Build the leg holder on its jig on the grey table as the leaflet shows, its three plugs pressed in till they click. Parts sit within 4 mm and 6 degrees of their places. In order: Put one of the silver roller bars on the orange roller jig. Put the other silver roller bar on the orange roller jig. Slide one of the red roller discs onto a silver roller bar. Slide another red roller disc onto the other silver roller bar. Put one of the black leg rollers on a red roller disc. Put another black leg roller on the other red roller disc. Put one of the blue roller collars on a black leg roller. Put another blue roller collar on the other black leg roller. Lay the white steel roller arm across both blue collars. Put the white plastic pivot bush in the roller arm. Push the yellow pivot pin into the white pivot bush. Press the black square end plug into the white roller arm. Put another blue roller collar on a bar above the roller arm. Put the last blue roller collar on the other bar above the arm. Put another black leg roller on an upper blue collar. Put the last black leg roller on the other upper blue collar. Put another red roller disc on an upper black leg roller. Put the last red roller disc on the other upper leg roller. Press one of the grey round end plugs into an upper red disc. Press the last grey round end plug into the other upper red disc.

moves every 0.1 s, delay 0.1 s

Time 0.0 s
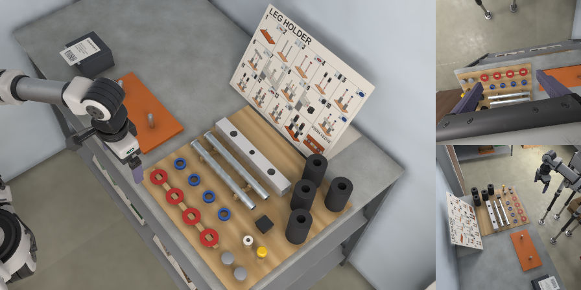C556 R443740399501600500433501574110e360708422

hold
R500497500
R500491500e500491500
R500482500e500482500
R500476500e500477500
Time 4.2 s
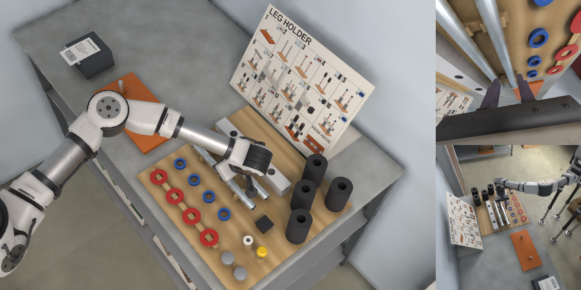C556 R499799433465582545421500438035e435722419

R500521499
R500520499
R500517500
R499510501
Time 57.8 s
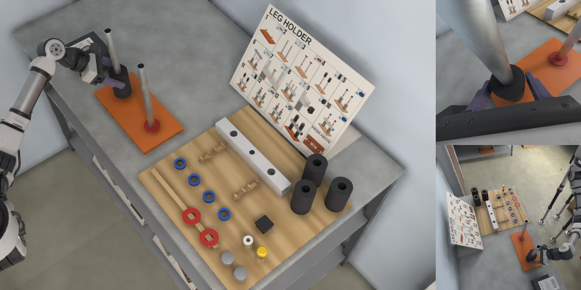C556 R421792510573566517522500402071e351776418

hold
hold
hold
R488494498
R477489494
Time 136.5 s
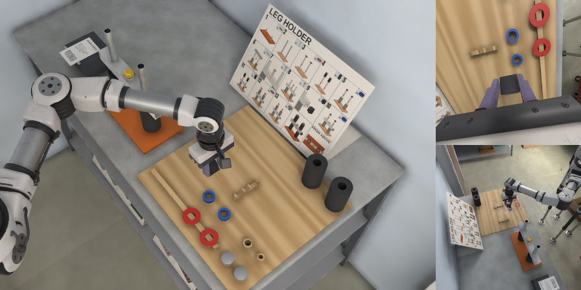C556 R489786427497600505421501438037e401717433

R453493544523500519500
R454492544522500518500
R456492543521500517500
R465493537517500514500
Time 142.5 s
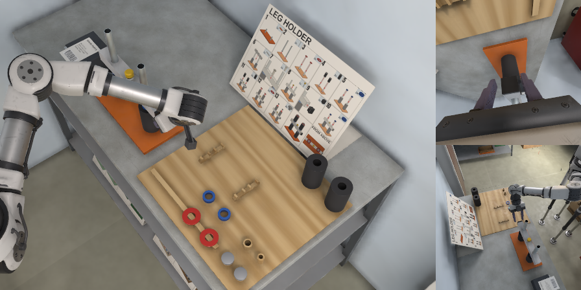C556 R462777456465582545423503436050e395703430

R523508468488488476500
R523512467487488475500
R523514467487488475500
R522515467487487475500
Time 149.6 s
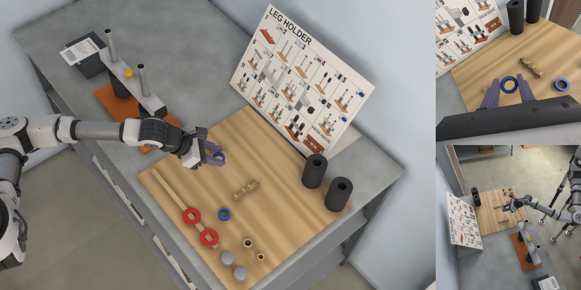C556 R497785437574567512516500401035e364755431

R479457530500499500500
R477457531
R476458531500499500500
R474460532500499500500
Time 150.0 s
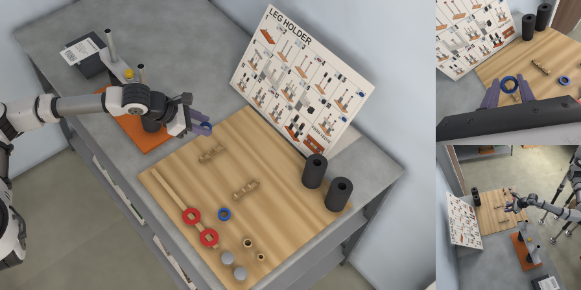C556 R488767450574566513517500401035e357744431

R473462533
R471464533500499500500
R469466533
R467468534500499500500
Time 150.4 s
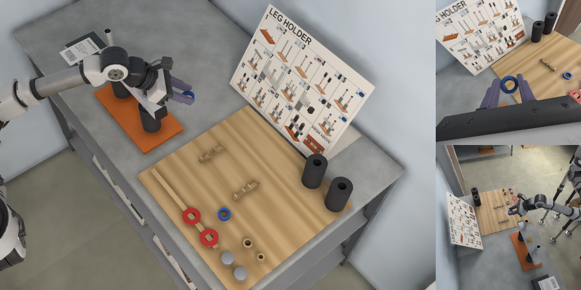C556 R475751464573567514518500402035e350738429

R466470535500499500500
R464472535500499500500
R462475535500499500500
R461478534500499500500
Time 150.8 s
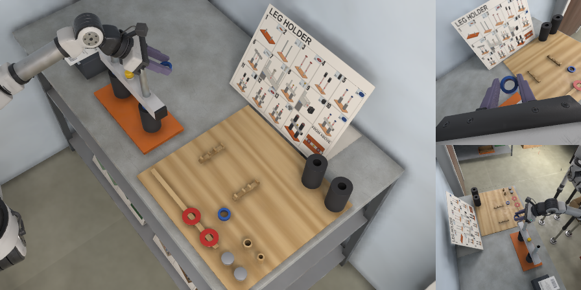C556 R460739479573567514519500402035e345734427

R459480534
R457484535500499500500
R456487534500499500500
R456491534
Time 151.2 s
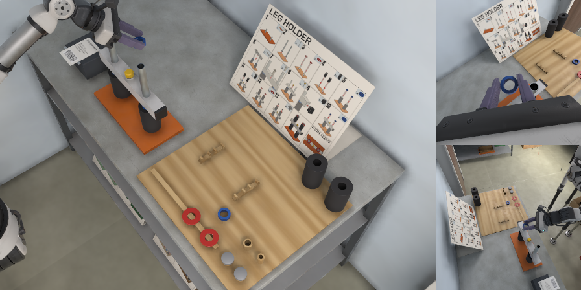C556 R441732494573566515520500402035e342731426

R455496534500498500500
R458503532
R463509527
R475515518
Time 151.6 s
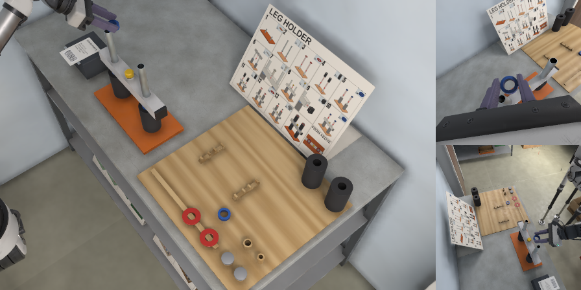C556 R423733507573566516522499402035e341731425

R487516510
R495511504
hold
hold
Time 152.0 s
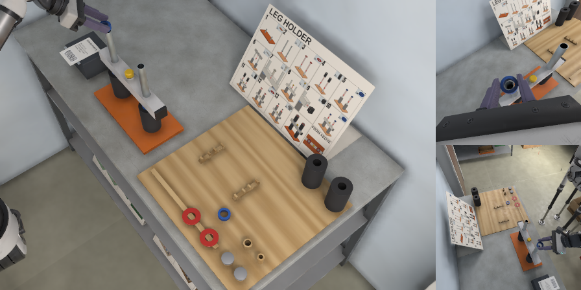C556 R420737509573567516522500402035e341733425

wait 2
R501500500
R501500501
R502500501
R503500502
R503500502
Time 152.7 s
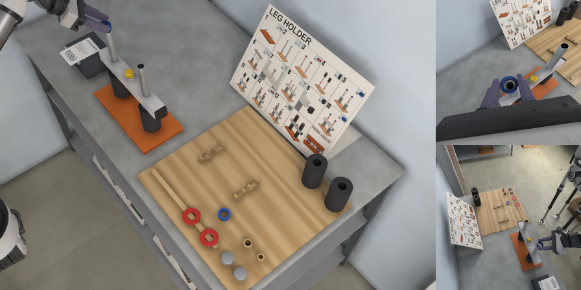C556 R420737510573567516522499402035e342733426

R501502501
R500504500
R500505500
R500505500
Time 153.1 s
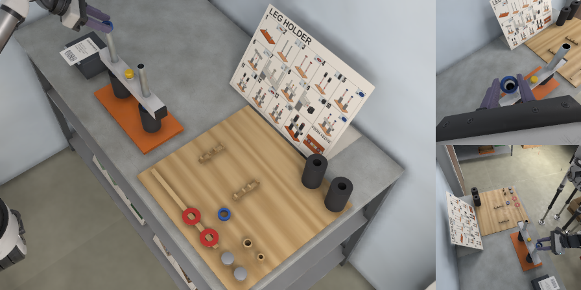C556 R421738510573567516522500402035e342734426

R500505500
R500505500
R500505500
R500505500
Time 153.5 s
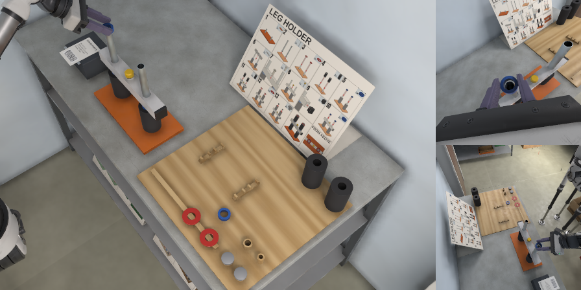C556 R421740510573567516522500402035e341735425

hold
hold
hold
R500512500
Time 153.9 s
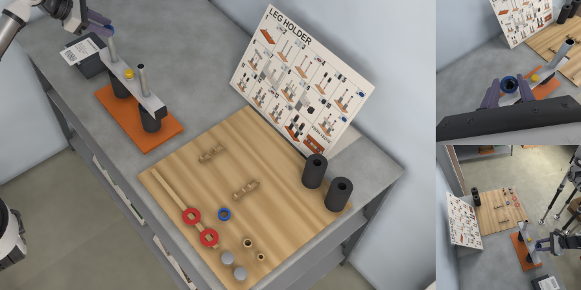C556 R421741510573567516522500402035e341735425

R500526500
R499539501
R499544501
R499543500
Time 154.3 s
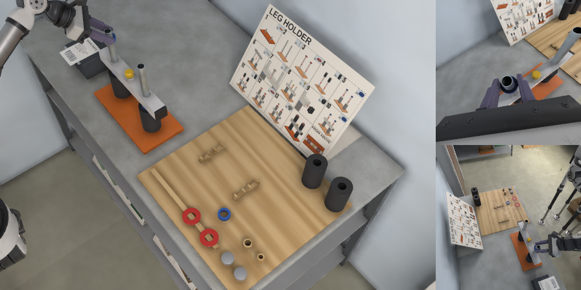C556 R421753510573567516522499402035e340744424

R500538500
R500528500
R500517500
R499508500
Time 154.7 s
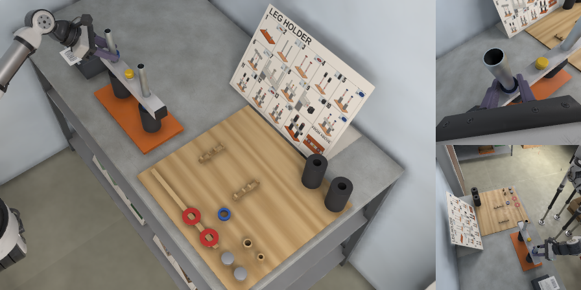C556 R421768510573566516522499402035e339751422

hold
R500500500
hold
R500500500500500500513
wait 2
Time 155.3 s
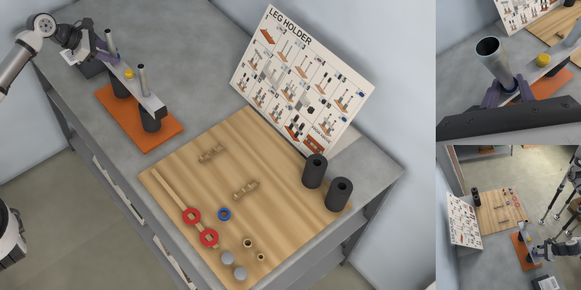C556 R421769510573567516522500402035e339751422

hold
hold
hold
R490492498
R480485494
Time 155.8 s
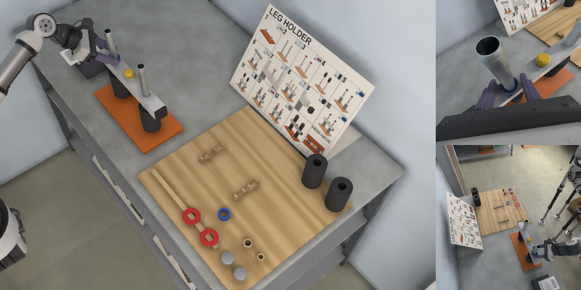C556 R421769510573567516522499402048e338751422

R477483488500501500500
R483487481
R493494470500502501500
R504500459500503501500
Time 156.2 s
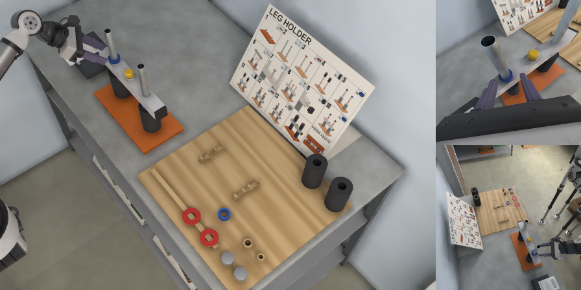C556 R412762504573567516521500402048e330750416

R515505452500503500500
R522509450499503500503
R528511450499504500500
R531511452499504500500
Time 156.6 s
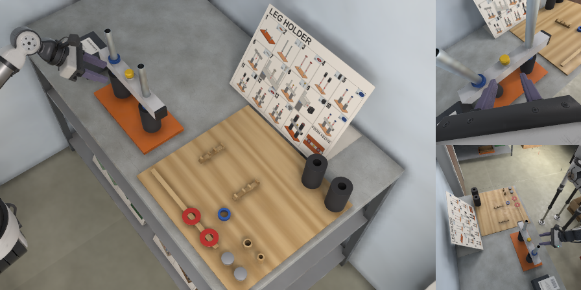C556 R419765484573567513517500401048e324756409

R533511453500504500500
R534511454500504500500
R535512456499504500500e504513499
R536511457499504500500
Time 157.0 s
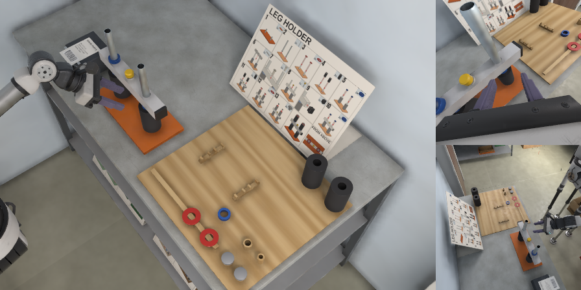C556 R434769464573567509512500401051e324761407

R538512458500504500500
R539511459500504500500
R539512459500504499500
R540512460500504500500
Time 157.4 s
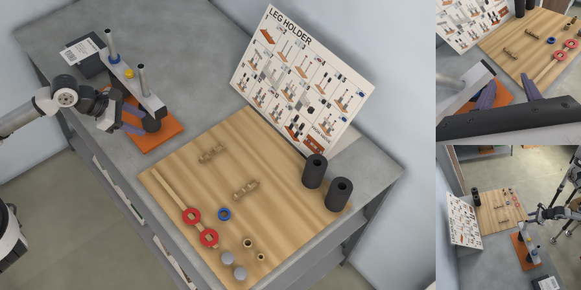C556 R450774446574567505506500400051e329764410

R540512461500504500500
R540513461500504500500
R541514462500504500500e531510516
R541514463500504500500
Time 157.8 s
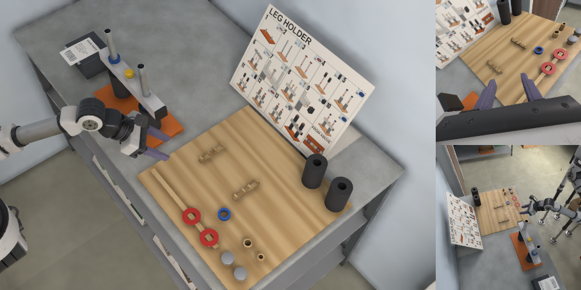C556 R467780429574567500501500400051e340766417

R541515464500504500500
R541517464500504500500
R542519465500504499500
R541521467500504499500
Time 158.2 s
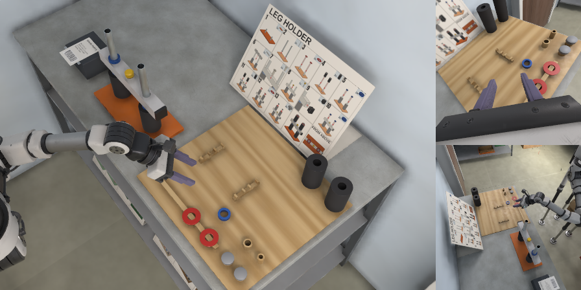C556 R485787414574568496495500400051e357771423

R538525469500504500500
R534528473500503500500
R523527481500503500500
R512523490
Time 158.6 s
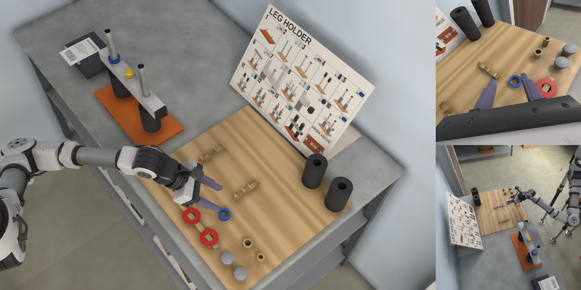C556 R501797401573567492489500401051e372777424

R504514497
hold
hold
R499500501
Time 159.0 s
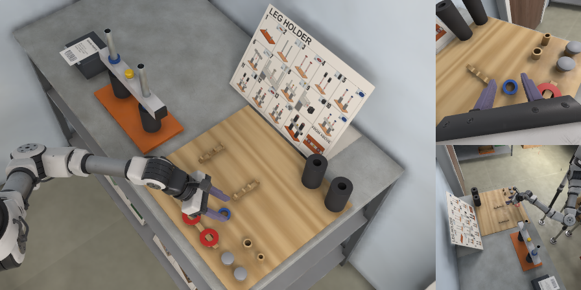C556 R503802400573567491488500401051e372779423

R499501501
R501507501500501499500
R502514501
R501518501
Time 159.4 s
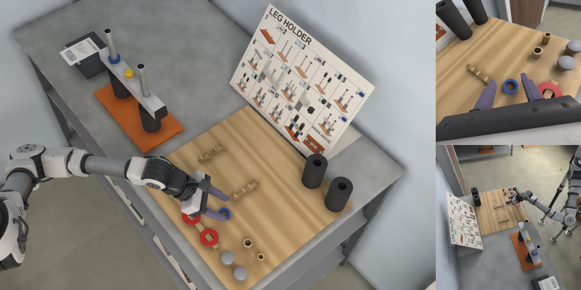C556 R503804400574567491487500401051e372780422

R500516500
R500510501
hold
hold
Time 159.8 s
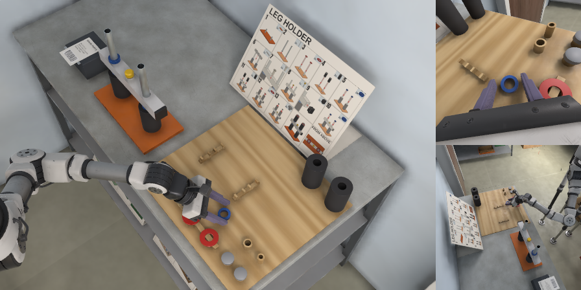C556 R503810401574567490487500401051e371782421

R500500499500500500474
hold
R500500500
hold
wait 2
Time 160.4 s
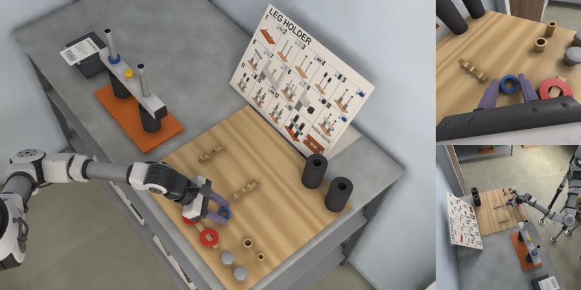C556 R503810400574567490487500401034e371782421

hold
hold
R499488501
R497475503
R490466511
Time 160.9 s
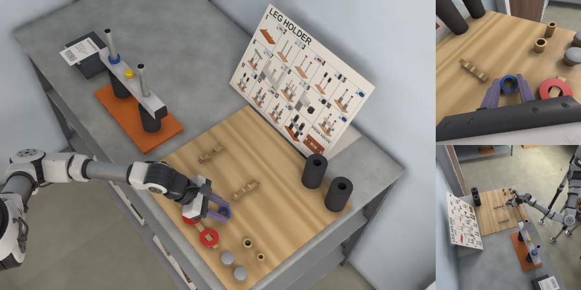C556 R503807401574567491487500401034e371779422

R482462521500499500500
R477461529
R474462532500499500500
R473463534500499500500
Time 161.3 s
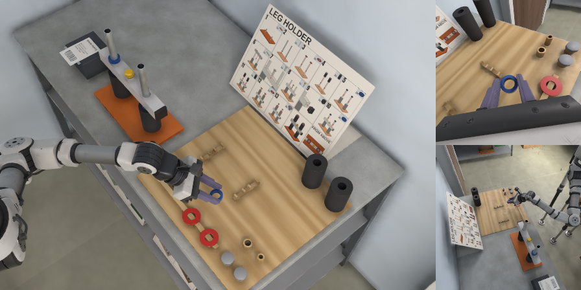C556 R495791410574567492489500401034e362770425

R473464534500499500500
R474464535500499501500
R475464535500498500500
R475463535
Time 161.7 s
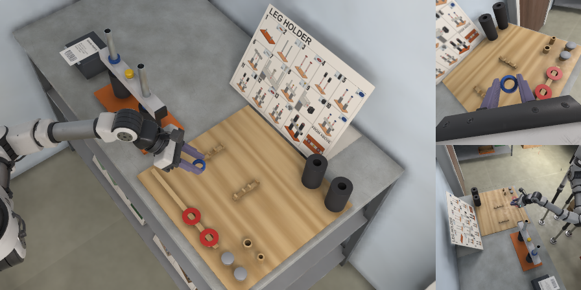C556 R483775425574567493490500400034e352760426

R475463535500499500500
R475463535e489484500
R475463535500499500500
R475463535500498500500
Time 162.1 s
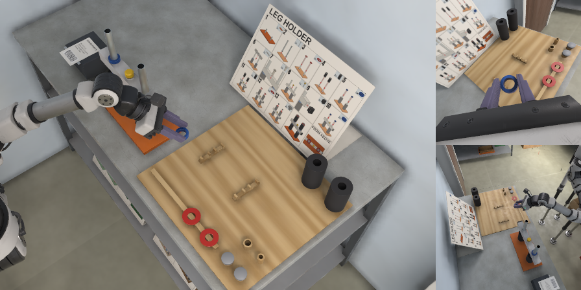C556 R472759440574567494492500400034e347753426

R475463536
R475464537500499500500
R475466538500499500500
R474469539500499500500
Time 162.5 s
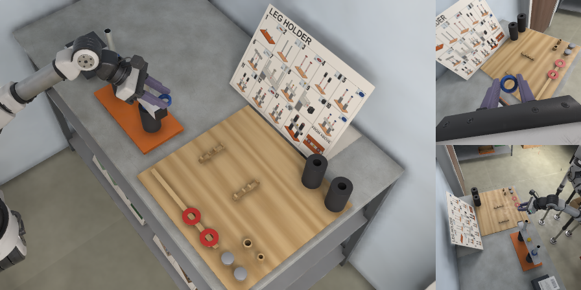C556 R461744455574567495494500400034e344745426

R473473539500499500500
R474483537500499500500
R477494532
R484505522500499500500
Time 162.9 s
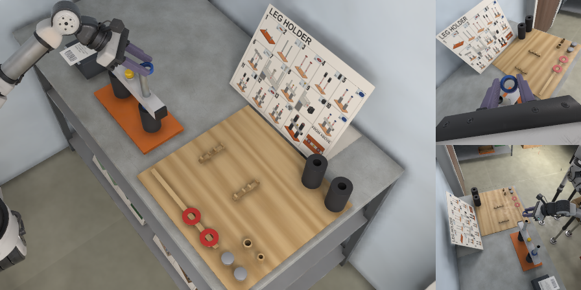C556 R450734471574567496495500400034e344740427

R491511512
R497509505
hold
hold
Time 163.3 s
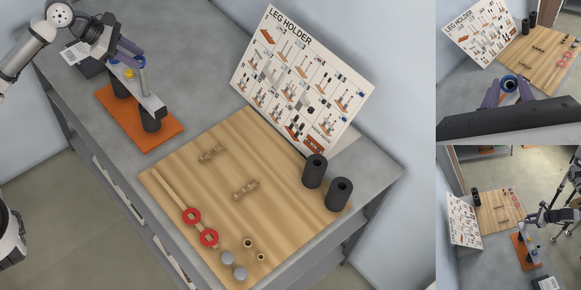C556 R446737476575567497496500400034e343742426

hold
hold
R502500500
R502501500
R501503500
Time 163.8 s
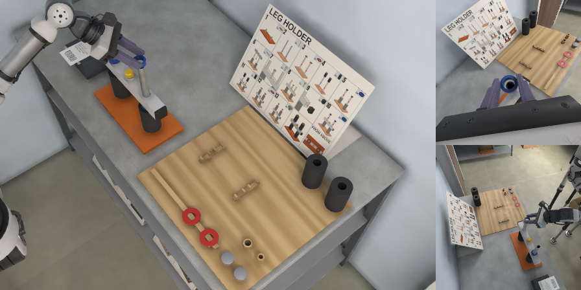C556 R447737476574567497496500400034e344741426

R500504500
R500505500
R500505500
R500505500
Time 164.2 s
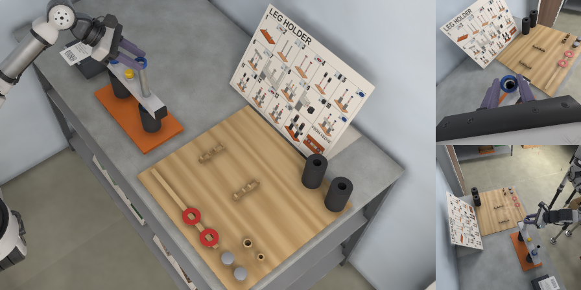C556 R447739476574567497496500400034e343743426

R500505500
R500505500
R500503500
hold
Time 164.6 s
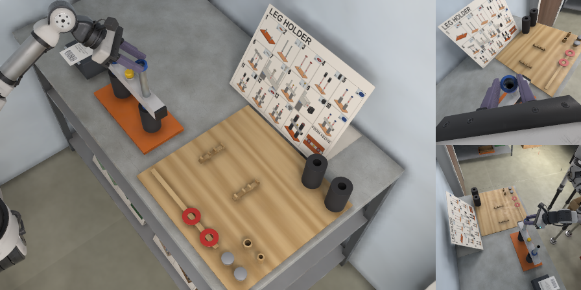C556 R447741476574567497496500400034e343744426

hold
R500513500
R499527500
R499538500
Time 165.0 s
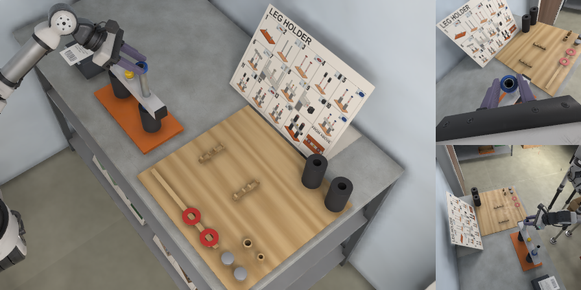C556 R447747476574567497496500400034e343747425

R499543501
R500543500
R499539500
R499528500
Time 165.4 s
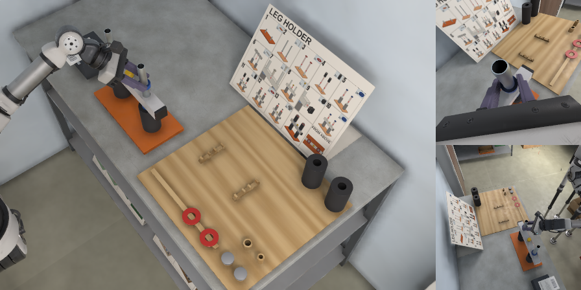C556 R447764476575567496496500400034e341758421

R499517500
R500508500
hold
hold
